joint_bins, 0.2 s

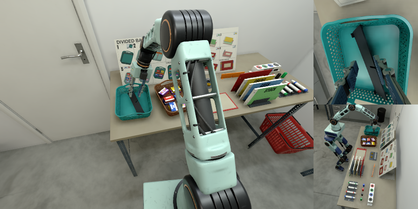R joints -8 43 4 80 19 61 -14, 572 204 71, -11 32 -94, 25 -91 -34, 40. Torso joints 331. Base. Camera -2 128 615, 66 -6 -75, -9 -100 0

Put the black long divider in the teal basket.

151 138 142 121 145 141 101 74 128 128 128 128
